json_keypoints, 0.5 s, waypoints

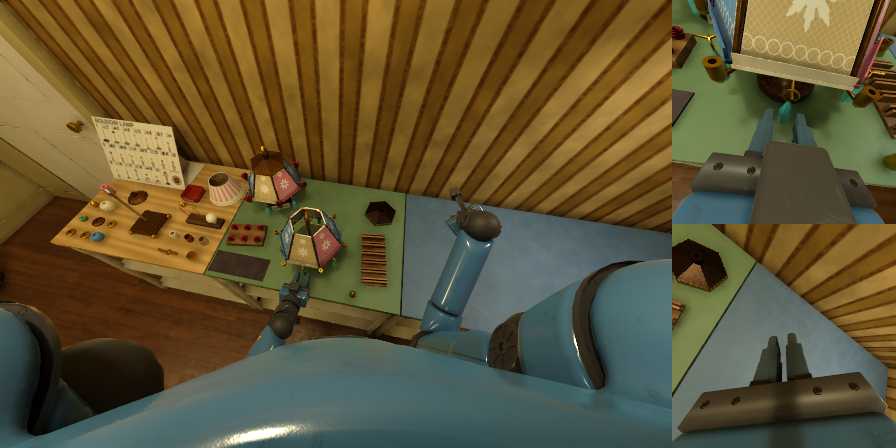R 489 -432 275, 60 -32 -74, 29 -77 57, 13. L 398 103 52, 84 -23 -49, -26 -97 0, 30. Base. Camera 100 -5 884, 54 -3 -84, -6 -100 0
{"right": {"points": [417.1, -393.6, 363.2, 484.3, -418.9, 265.6, 493.7, -444.3, 284.2]}, "left": {"points": [297.0, 129.8, 111.2, 391.2, 78.7, 51.9, 404.2, 126.9, 52.0]}, "base": [0.0, 0.0, 0.000]}

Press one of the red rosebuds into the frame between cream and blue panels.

{"right": {"points": [417.6, -393.1, 363.8, 484.7, -418.4, 266.2, 494.1, -443.8, 284.8]}, "left": {"points": [283.5, 135.0, 119.5, 377.6, 83.6, 60.1, 390.5, 131.8, 59.7]}, "base": [0.1, 0.5, 0.000]}
